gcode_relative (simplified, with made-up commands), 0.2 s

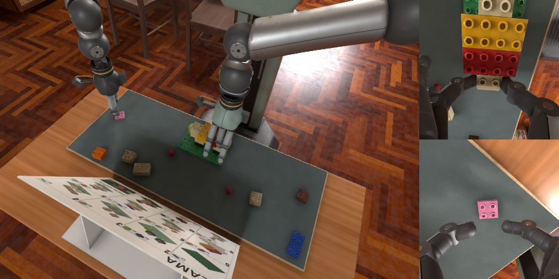R 520 -294 56, 1 0 -100, -73 -68 -1, 29, tips 0 -25 129, 23 103 129, 0 23 131, -23 102 129. L 489 95 94, 1 -1 -100, -100 -1 -1, 25, tips 0 22 144, 23 -79 145, 0 -21 146, -23 -79 145. Base. Camera 922 233 688, -55 -23 -80, -45 89 5

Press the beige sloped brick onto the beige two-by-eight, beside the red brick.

T1 G91 G1 X0.3 Y0.1 Z0.0 A0.0 B0.0 C0.0 S30.0
T2 G91 G1 X0.4 Y0.0 Z4.1 A0.0 B0.0 C0.0 S10.6
T2 M100 (thumb) 0.0 15.4 7.0
T2 M100 (middle) 0.0 -25.0 13.3
